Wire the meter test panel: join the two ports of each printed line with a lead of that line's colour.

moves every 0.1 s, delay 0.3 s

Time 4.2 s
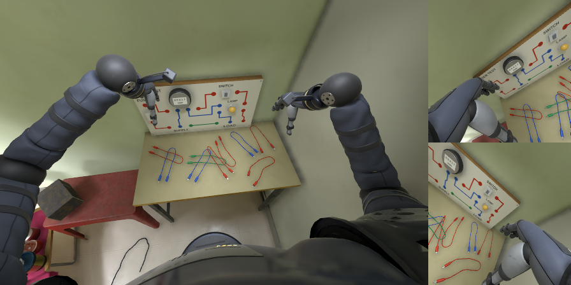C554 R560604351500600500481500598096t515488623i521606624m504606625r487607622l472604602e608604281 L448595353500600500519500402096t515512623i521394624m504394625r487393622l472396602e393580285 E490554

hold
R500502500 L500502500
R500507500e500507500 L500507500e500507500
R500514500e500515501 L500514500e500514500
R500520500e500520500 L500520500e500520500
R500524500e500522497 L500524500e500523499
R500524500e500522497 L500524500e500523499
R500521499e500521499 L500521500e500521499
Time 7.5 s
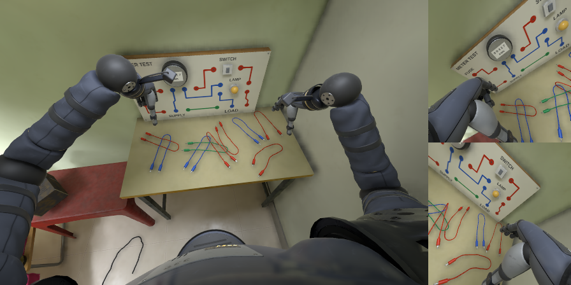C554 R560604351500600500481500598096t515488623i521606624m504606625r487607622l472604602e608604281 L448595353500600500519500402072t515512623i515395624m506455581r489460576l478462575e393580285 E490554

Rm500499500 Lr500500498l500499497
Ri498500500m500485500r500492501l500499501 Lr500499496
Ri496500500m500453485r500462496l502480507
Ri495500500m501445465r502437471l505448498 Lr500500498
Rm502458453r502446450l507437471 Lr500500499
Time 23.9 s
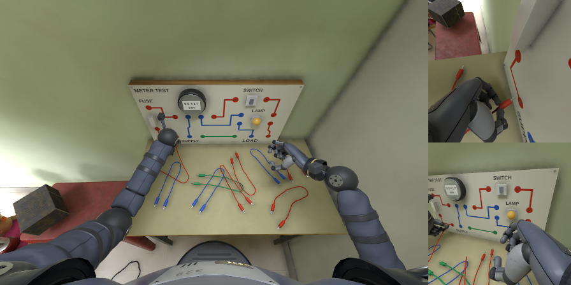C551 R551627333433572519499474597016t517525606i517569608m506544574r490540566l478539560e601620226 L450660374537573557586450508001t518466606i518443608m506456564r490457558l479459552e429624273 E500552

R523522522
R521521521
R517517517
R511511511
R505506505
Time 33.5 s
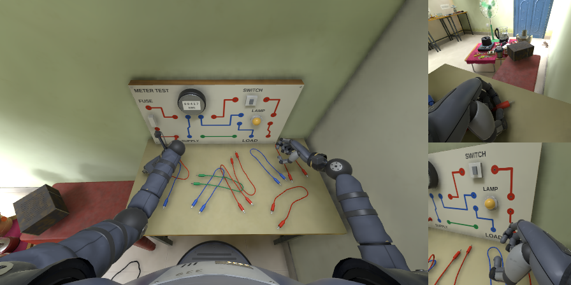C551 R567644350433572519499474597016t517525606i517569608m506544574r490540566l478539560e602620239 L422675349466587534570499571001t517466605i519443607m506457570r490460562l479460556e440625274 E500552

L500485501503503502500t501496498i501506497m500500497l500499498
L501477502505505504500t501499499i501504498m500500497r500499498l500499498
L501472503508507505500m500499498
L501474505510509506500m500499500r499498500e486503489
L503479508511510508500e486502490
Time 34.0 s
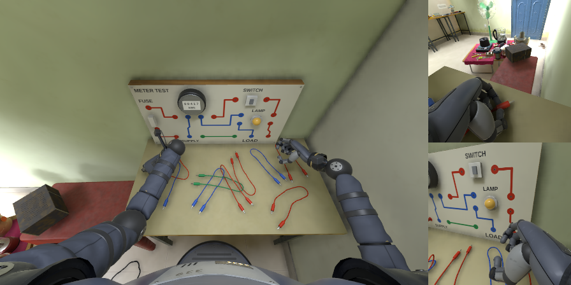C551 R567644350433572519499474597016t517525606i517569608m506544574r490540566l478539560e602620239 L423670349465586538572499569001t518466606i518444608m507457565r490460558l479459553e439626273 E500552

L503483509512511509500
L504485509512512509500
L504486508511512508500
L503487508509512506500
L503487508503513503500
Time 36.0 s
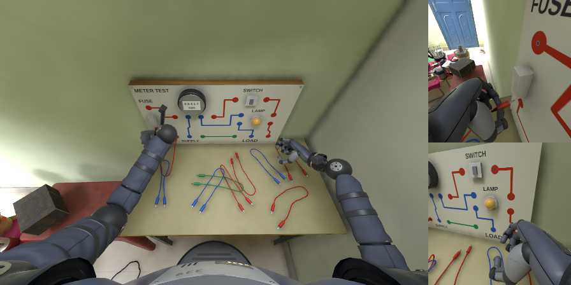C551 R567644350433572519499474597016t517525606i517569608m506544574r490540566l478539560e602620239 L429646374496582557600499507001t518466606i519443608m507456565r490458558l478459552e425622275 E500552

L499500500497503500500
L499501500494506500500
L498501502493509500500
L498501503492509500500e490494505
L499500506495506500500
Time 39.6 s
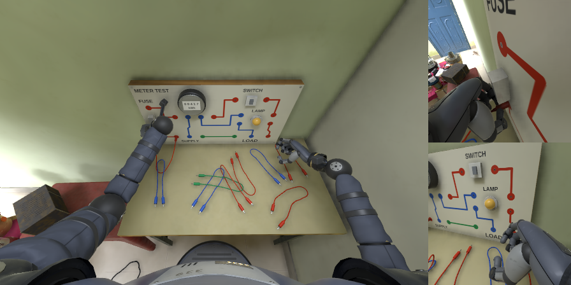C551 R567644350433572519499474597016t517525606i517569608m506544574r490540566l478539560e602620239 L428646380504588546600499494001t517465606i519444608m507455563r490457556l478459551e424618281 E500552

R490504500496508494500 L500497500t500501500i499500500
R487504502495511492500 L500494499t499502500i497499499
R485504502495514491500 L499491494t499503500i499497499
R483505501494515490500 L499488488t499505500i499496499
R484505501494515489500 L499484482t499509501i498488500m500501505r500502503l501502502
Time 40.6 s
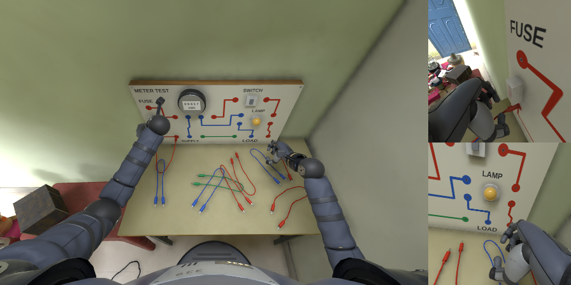C551 R557648351459587526527485595016t517525606i517569608m506544574r490540566l478539560e584630238 L428638373504588547600499493015t517475607i517433608m507456567r490459559l479460553e420620278 E500552

R485506502494515489500e491500522 L508493484503518499500r500500502
R486505502494514490500e492498523 L507494486503517499500r500500502l500500502
R491503501497509494500e496498516 L504496492502511499500r500500502
R497501501499503498500e499499506 L502499497
L501500500500501500500r500501501
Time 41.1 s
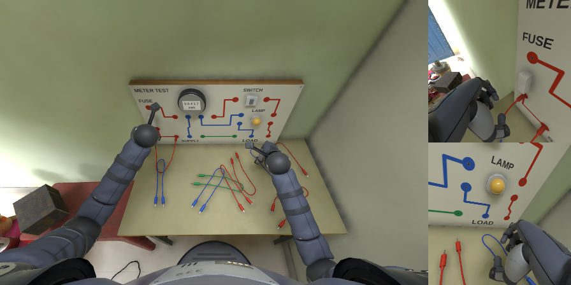C551 R549651352483596523551488585016t517525606i517569608m506544574r490540566l478539560e571633247 L431632362516586547595499468016t517475606i517431608m507457574r490459563l478461558e409621266 E500552

R501500500 Lr500501501l501500501
R499501500500501500500 L500500499500501500500
R492504500499507500500e493500506 L502497493501508500500
R486507501499512499500e489500513 L505495488502515499500
R486507501500512500500e492499513 L505495488503515499500
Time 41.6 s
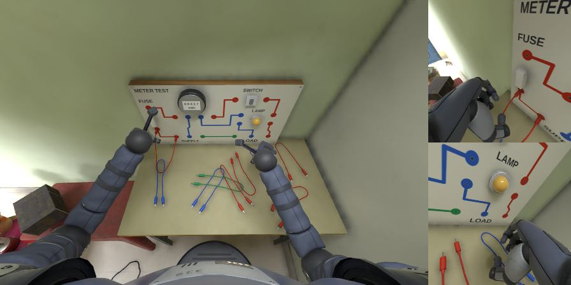C551 R547652352490597522557488581016t517525606i517569608m506544574r490540566l478539560e569632251 L433631359522586547591499459016t517475606i517431608m507457574r490460566l478461559e405620262 E500552

R489506501501510502500e497498510 L504496491502511499500
R491506501502509503500e500497510 L505496492502509500500
R492507501502509502500e501498510 L505497492502510500500
R491506501501509502500e500498511 L504497493502510500500
R490505501501509503500e499497511 L503497493501509499500
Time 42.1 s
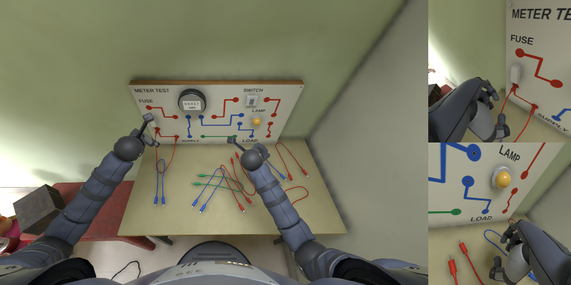C551 R542655353493597523570488570016t517525606i517569608m506544574r490540566l478539560e567632256 L435629355532584544581500441016t517475606i517431608m507457574r490460566l479461560e398618256 E500552

R490505501502509503500e499497511 L503497493502509499500
R491506501502509503500e498497510 L504498492502510500500
R492503501502509503500e492498507 L505499492502510500500
R491501500501509503500e486500504 L504499492503509499500
R490500500501508502500 L503499492503509499500
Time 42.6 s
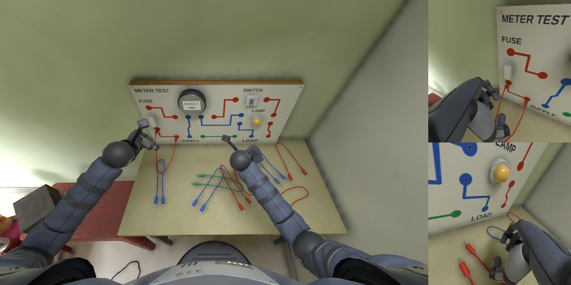C551 R537658353493596527581490558016t517525606i517569608m506544574r490540566l478539560e566630261 L438627351539582541571502429016t517475606i517431608m507457574r490460566l479461560e392614250 E500552

R490500501502508502500 L503499492503509499500
R491501502502509503500 L504500493503509499500
R492503501501509503500 L504500493504509500500
R491503501501509502500 L504500493504509500500
R490503501502509502500 L504500493503509499500
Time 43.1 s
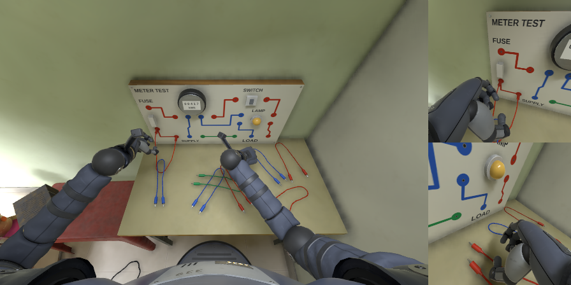C551 R531659354493595532590492542016t517525606i517569608m506544574r490540566l478539560e559630264 L440626346547580537555506417016t517475606i517431608m507457574r490460566l479461560e385609244 E500552

R491507500502508503500e492497506 L504500492503509499500
R492511500502508503500e498496509 L503500492503509500500
R493512501502508502500e499496511 L504500493503509500500
R492512501501508502500e497496511 L505500492504510499500
R492511501501507502500e496496509 L506500489505513499500
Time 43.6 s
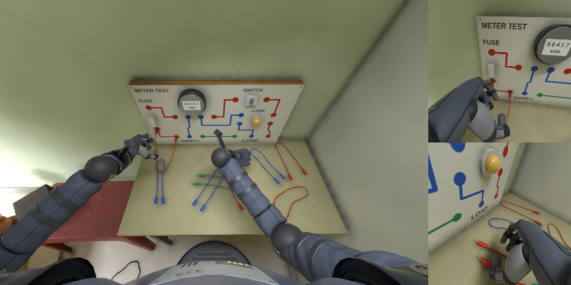C551 R526661354494593535596496526016t517525606i517569608m506544574r490540566l478539560e552629266 L443627342554577534541511409016t517475606i517431608m507457574r490460566l479461560e380604238 E500552

R493510500501505502500e496497506 L506500487506516499500
R497506500500503501500e498498503 L507500486506517499500
R499502500500501501500 L508500486506516499500
L506499490505512499500
L503499494503508499500
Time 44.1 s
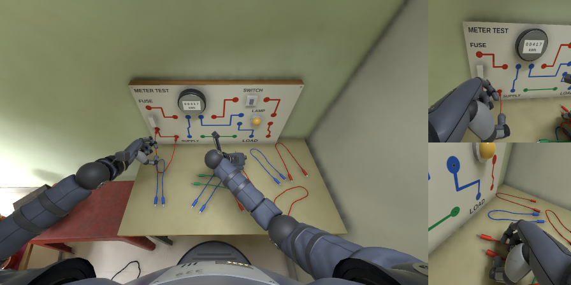C551 R523667355496592539599499514016t517525606i517569608m506544574r490540566l478539560e550627271 L445626337560575528523518404016t517475606i517431608m507457574r490460566l479461560e372593235 E500552

hold
L501500499500501500500
hold
hold
R500503500t501504500i501496500 L500500500
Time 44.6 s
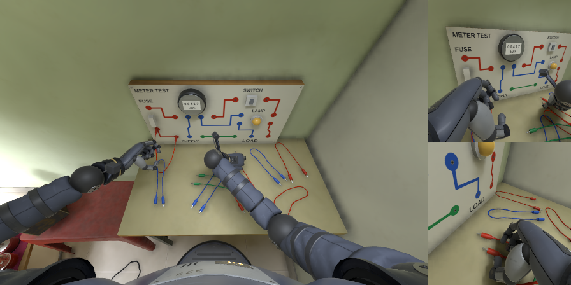C551 R522668355495592539599500512016t517525606i517569608m506544574r490540566l478539560e550627271 L448626332567572520501526403016t517475606i517431608m507457574r490460566l479461560e367583238 E500552

R500508501500499500500t501505500i501495500e505499504
R500512501i501495500e508498507
R502515501500499500500i500495500e506498504
R501513501500499500500i500495500
R500509500t500502500i501495500
R499504500t500503500i501495500
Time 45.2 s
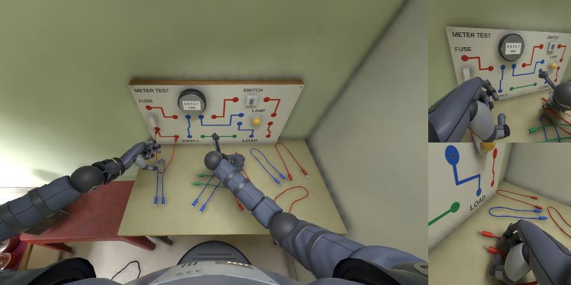C551 R522670355495592539599500513011t518528606i518565608m506544574r490540566l478539560e551627272 L449626332567572520501526403016t517475606i517431608m507457574r490460566l479461560e367583238 E500552

Rt500504500i501495500
Rt499504500i500495500
Rt500499500i500499500
Rt500502499i500497498m500500499r500500499l501501499
Rt500505497i501495496m500500497r500500497l501500497
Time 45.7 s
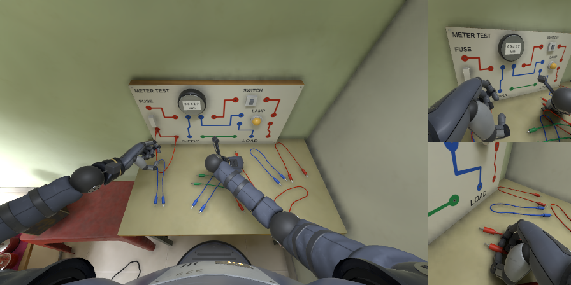C551 R522675356495592539599500514004t518532606i519558608m506544574r490540566l478539560e551626273 L449626332567572520501526403016t517475606i517431608m507457574r490460566l479461560e367583238 E500552

Rt500507497i501494496
R501500500m500500497r500500497l501500497
R501497500t500507498i501492497m500500497r500500497l501500497
R501489499501499502500t500505498i501493498m500500497r500500497
R501481498501497504500t500503499i501496499m500500497r500500497l500500498
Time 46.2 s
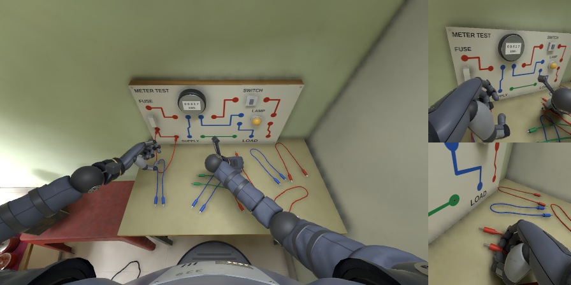C551 R522675356495592539599500514001t518534606i519556607m506544572r490540564l479539558e551626273 L449626332567572520501526403016t517475606i517431608m507457574r490460566l479461560e367583238 E500552

R501473496502496507500t501502499m500500497r500500497l500500498
R503467494504495509500m500500497r500501498l500501498
R504461490504494510500t500502499e523504489
R505458485503495509500t500503498i501495497m500501498l500501499e523503490
R506456483503495509500t500504498m500501498r499501499l500501499e519503490
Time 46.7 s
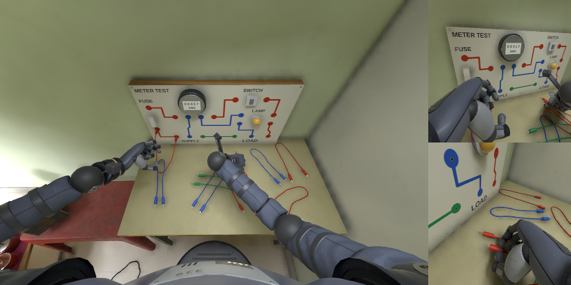C551 R522668355488591540598506517001t518534606i519557609m506544568r490540560l479539554e555628270 L449626332567572520501526403016t517475606i517431608m507457574r490460566l479461560e367583238 E500552

R506456481503495509500t500505497i501494496m500501498e516502490
R506455481503495508500i501493496r500501498l500501499e514500493
R506455481503495508500t501506497i501492495m500500499l500501499e511500495
R506456484504495510500r500501499e510499497
R505456487504494511500r500501499
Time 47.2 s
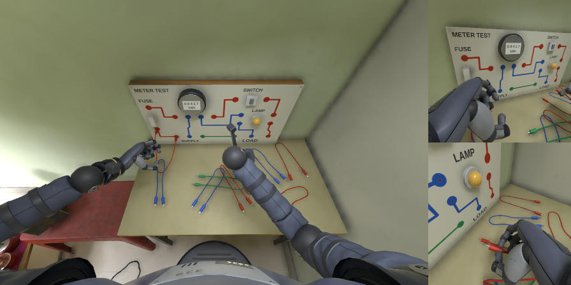C551 R524644347468584544594521528001t518534606i519556608m506545564r490541558l479541552e567629264 L449626332567572520501526403016t517475606i517431608m507457574r490460566l479461560e367582238 E500552

R505457491504492513500
R504458495505491515500r500501499
R503459496506491516500e504499503
R503459497506491516500t500504498i501494497e503498505
R504458497506491516500t500501499i501496498e508495509
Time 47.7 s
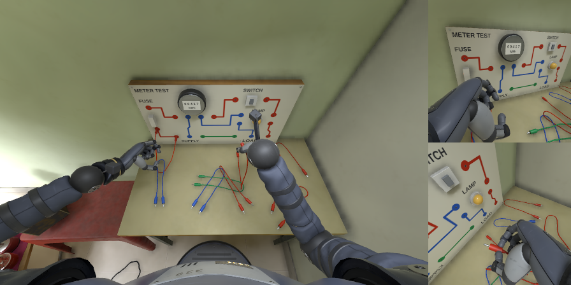C551 R526620339447573544584537540001t518534606i519556608m507545563r490542556l478542551e571629263 L449626332567572520501526403016t517475606i517431608m507457574r490460566l479461560e367582238 E500552

R503458497506491516500m500500501r500500501e513492511
R503459497506491516500i500496498l500500501e517491512
R503459497506490516500t500502499e526488511
R503459497506490517500t500503499i500495497e525487510
R502459497506491517500t500504498i501494496l501500500e510492510
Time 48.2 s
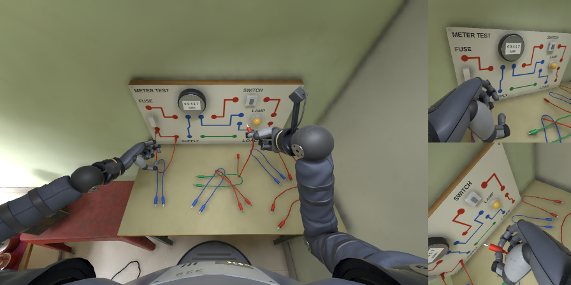C551 R527598337424551540564552556001t518534606i519557608m507545563r490543556l478542551e575627267 L449626332567572520501526403016t517475606i517431608m507457574r490460566l479461560e367582238 E500552

R502461497505491516500t500505498i501493496m500500499r499500499l501500499
R501464498505491514500t501505497
R501472499504493511500l500500499
R500483499502496507500t501502499i501496498
R500492499t500501500m500500501r500500501l500500501
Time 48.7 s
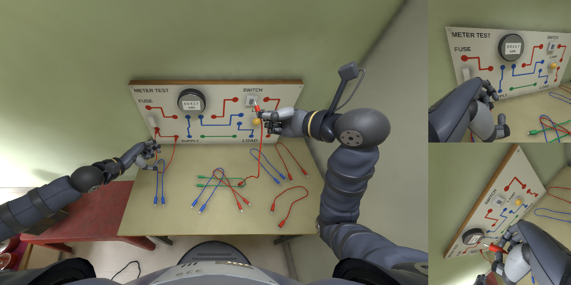C551 R528573335406518528533561572001t518534606i518556608m507545564r490543557l478542552e582622273 L448626332567572520501526403016t517475606i517431608m507457574r490460566l479461560e367582238 E500552

R500498500501500501500
R500500500
Rt500502499m500500501r500500501l501499501
hold
hold
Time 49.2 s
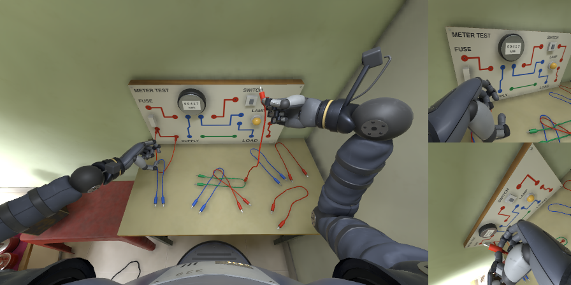C551 R528563334403506522521561576002t518534606i519557608m507545564r490542557l478542552e580620277 L449626332567572520501526403016t517475606i517431608m507457574r490460566l479461560e367582238 E500552

hold
hold
hold
hold
hold
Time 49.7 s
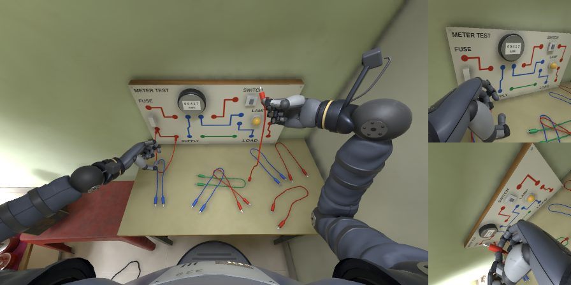C551 R528563334403506522521561576002t518534606i519557608m507545565r490542558l478541553e580621276 L449626332567572520501526403016t517475606i517431608m507457574r490460566l479461560e367582238 E500552

hold
hold
hold
hold
hold
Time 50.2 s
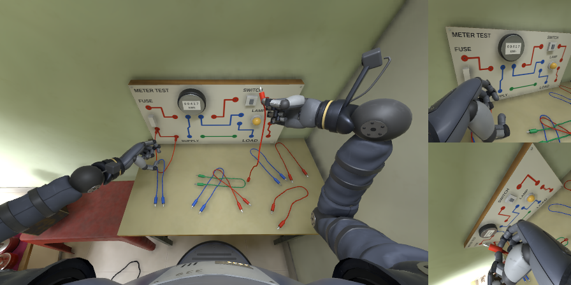C551 R528564334403506522521561576002t518534606i519557608m507545565r490542558l478541553e580621276 L449626332567572520501526403016t517475606i517431608m507457574r490460566l479461560e367582238 E500552

hold
hold
hold
hold
hold
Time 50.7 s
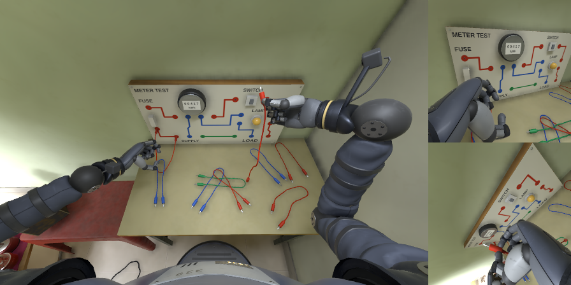C551 R528564334403506522521561576002t518534606i519557608m507545565r490542558l478541553e580621276 L449626332567572520501526403016t517475606i517431608m507457574r490460566l479461560e367582238 E500552

hold
hold
hold
R501502507500501500500
R501504515500504500500
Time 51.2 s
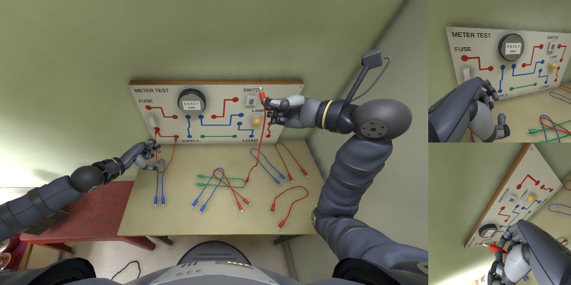C551 R528564334403506522521561576002t518534606i519557608m507545565r490542558l478541553e580621276 L449626332567572520501526403016t517475606i517431608m507457574r490460566l479461560e367582238 E500552

R501508528499508499500
R501511540499511499500
R501513546499512499500
R502515547498513499500t500503498i501495497r500500499l500501499
R506519539497513498500t500504498i501494497m500500499
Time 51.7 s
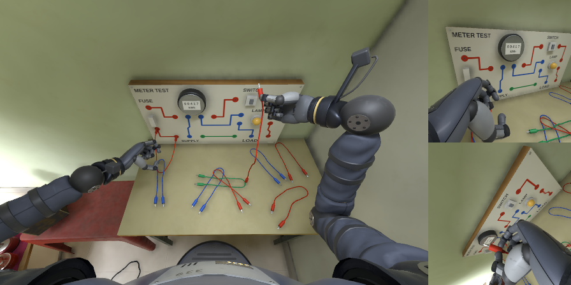C551 R528566344405507530528561574002t518534606i519557608m507545565r490542558l478541553e579621277 L449626332567572520501526403016t517475606i517431608m507457574r490460566l479461560e367582238 E500552

R511525527496512496500t500505497i501493496r500501499
R518533511494511495500t501506497m500500498r500501499l500500499
R524539499493509494500t501505498
R527542492492508493500t501502499i501496498
R528542491491508493500m500500501l501500500
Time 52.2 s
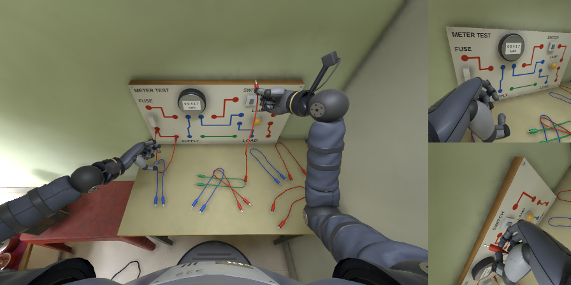C551 R532577364414513549546563563001t518534606i519556608m507545564r490543557l478542552e576620279 L449626331567572520501526403016t517475606i517431608m507457574r490460566l479461560e367582238 E500552

R527543491491508494500t500502499r500499501l501500501
R526544491491507493500m500500502
R526544492491507493500
R525544494491507494500e509503479
R521545499492507494500e506502482
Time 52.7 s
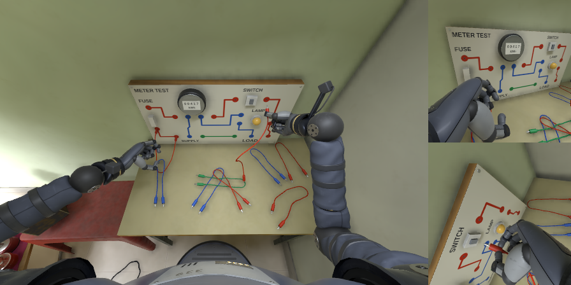C551 R547601361425531558562565544002t518534606i519557608m507545564r490542557l478541552e581625266 L449626332567572520501526403016t517475606i517431608m507457574r490460566l479461560e367582238 E500552

R518547503493506494500e502502487
R515549506493506495500e498503491
R514549508493506495500e496502495
R514548509494506495500e495502499
R513547510494506495500t500503499i501495497e494502503
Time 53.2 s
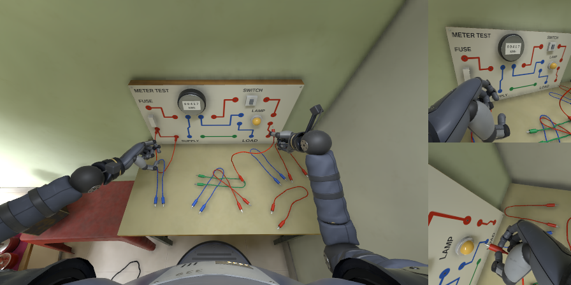C551 R559627360437548560573563527002t518534606i519557608m507545565r490542557l478541552e584627255 L449626332567572520501526403016t517475606i517431608m507457574r490460566l479461560e367582238 E500552

R511542513492506494500t500504498i501494496m500500499r500501499
R510533518492507494500t500505498i501493496l500500499
R507524522491507493500t500506497m500500498
R504516523491507493500i501492496r500500499
R502510519493506495500
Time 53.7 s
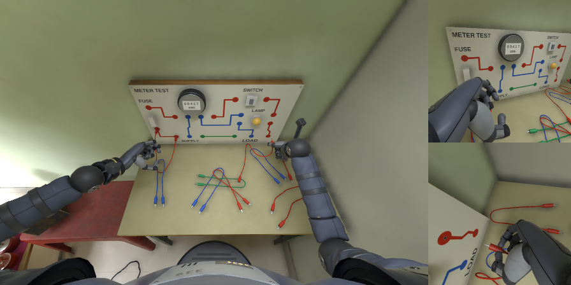C551 R566651365447560560580558512002t518534606i519556608m507545565r490542557l478541552e581628256 L449626332567572520501526403016t517475606i517431608m507457574r490460566l479461560e367582238 E500552

R501506512496504497500
R501502505498502498500i501493496
Rt500503499i501496498
Rt500502499m500500501
Rr500500501l501500501
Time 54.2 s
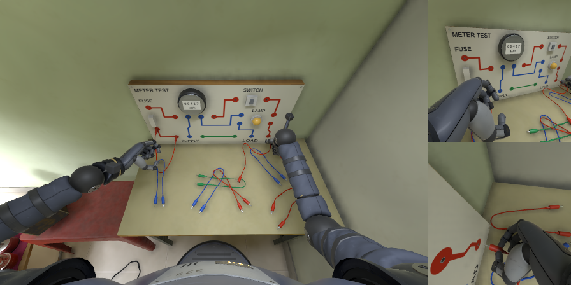C551 R569660375460573556586550496001t518534606i519556608m507545563r490543556l478541551e576625270 L449626331567572520501526403016t517475606i517431608m507457574r490460566l479461560e367582238 E500552

Rm500500502
hold
hold
hold
hold
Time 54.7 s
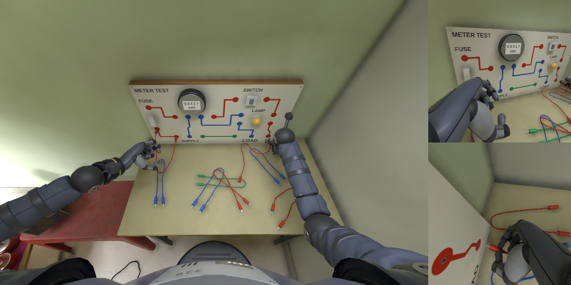C551 R569660376461573556587550495002t518534606i519556608m507545564r490543557l479541552e575625271 L449626332567572520501526403016t517475606i517431608m507457574r490460566l479461560e367582238 E500552

hold
hold
hold
hold
R500501501497498500500
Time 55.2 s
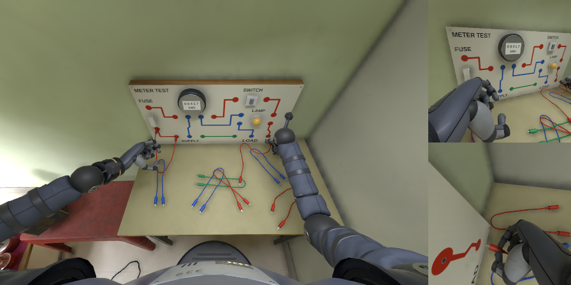C551 R569660376461573556587550495002t518534606i519556608m507545565r490543557l479541552e575625271 L449626332567572520501526403016t517475606i517431608m507457574r490460566l479461560e367582238 E500552

R499503502495496500500
R499503504495495500500
R499502506496496500500
R499501507497498500500
R499500506
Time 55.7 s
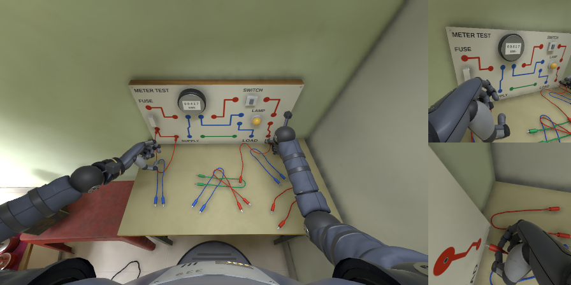C551 R569660376459575552587550496002t518534606i519556608m507545565r490543557l479541552e575624272 L449626332567572520501526403016t517475606i517431608m507457574r490460566l479461560e367582238 E500552

R500498506
R501498505
R502498504
R502497504r500499501
Rt501503498i501495497r499500500
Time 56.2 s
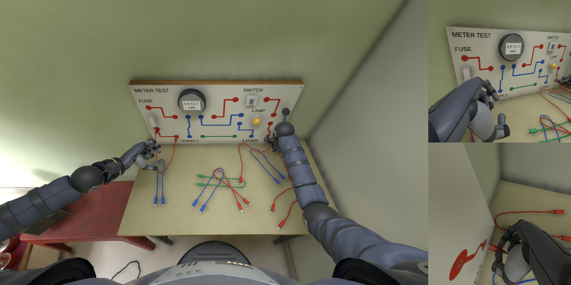C551 R569661379458578547587549497002t518534606i519556608m507545565r490543557l479541552e575622277 L449626332567572520501526403016t517475606i517431608m507457574r490460566l479461560e367582238 E500552

Rt501504498i501494496m500500499r500500499
Rt502505498i501493496l500500499
Rm500500498
Rt502508496i502491495m500500499
R500500503t503512494i503487492
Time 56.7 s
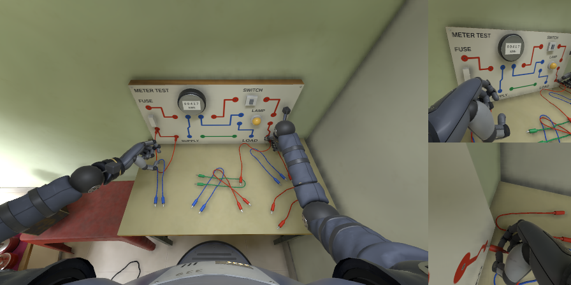C551 R569660380458578547587549497001t517534606i519556608m507545564r490542557l479541552e575621278 L449626332567572520501526403016t517475606i517431608m507457574r490460566l479461560e367582238 E500552

R500500505
R500499506t503513494i503486492r499501499
R500499505t502513493
R500499506
R500499508
R500498508
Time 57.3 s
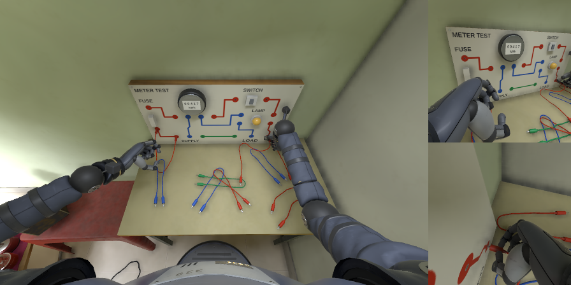C551 R569660381458578547587549497001t517534606i519556608m507545563r490542557l478541551e575621279 L449626332567572520501526403016t517475606i517431608m507457574r490460566l479461560e367582238 E500552

R500498508
R500498508
hold
hold
hold
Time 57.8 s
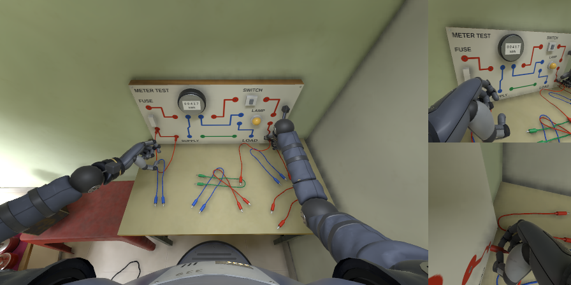C551 R569660382458578547587549496001t516535606i519556608m507545563r489543556l478541551e574620281 L449626332567572520501526403016t517475606i517431608m507457574r490460566l479461560e367582238 E500552

R500499502
R500500499
hold
hold
Rt503512494i503487492
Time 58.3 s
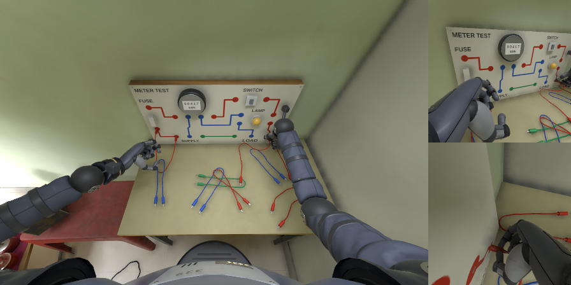C551 R569660383458578547587549496001t516535606i519556608m507545563r489543556l478541551e574620281 L449626332567572520501526403016t517475606i517431608m507457574r490460566l479461560e367582238 E500552

Rt503511495i503488493
Rt502507497i502492496
Rt500502499i500497499
Rt500499500i500501500
Rt500498500i500502500
Rt500496501i500503500
Rt500495501i499504500
Rt499490501i498512499m500499505r500498503l500500503
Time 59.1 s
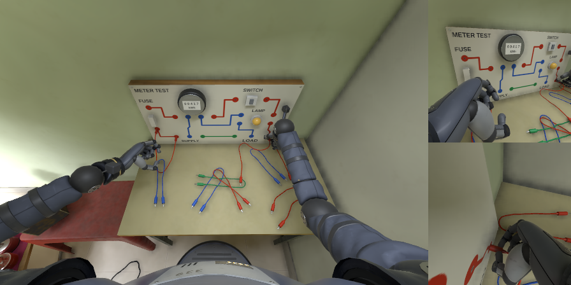C551 R569660382458577547587549497002t517534606i518557609m507545563r489543556l478541551e574620280 L449626332567572520501526403016t517475606i517431608m507457574r490460566l479461560e367582238 E500552

Rt500494500i499510499m500498507r500499503l500499503
Rt500497499m500498508r500498506l501498506
Ri500501500m500500506
Rm500501504l500500503
R501498498r500500502l500500502
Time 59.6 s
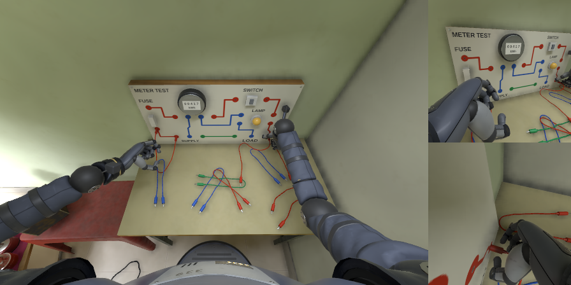C551 R569660382458577547587549497017t517524607i517569608m507543569r490542559l478541554e574620280 L449626332567572520501526403016t517475606i517431608m507457574r490460566l479461560e367582238 E500552

R503496496r500500502
R505492493m500500501e508501494
R506489489r500500502l501500501e510501492
R508486483
R509484478500499500500
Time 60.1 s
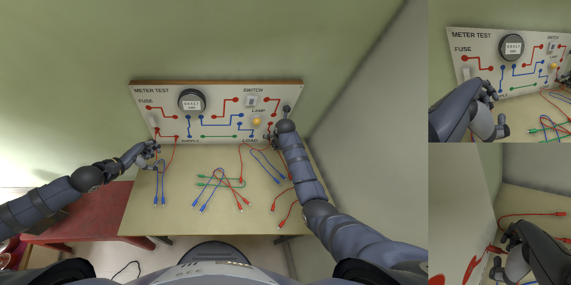C551 R570659381458577547587549497016t517525606i517569608m507544574r490541564l478539558e575620280 L449626332567572520501526403016t517475606i517431608m507457574r490460566l479461560e367582238 E500552

R506485477500496500500
R502489480501492500500
R497495485501486500500
R494500490501482500500
R491502492501481500500
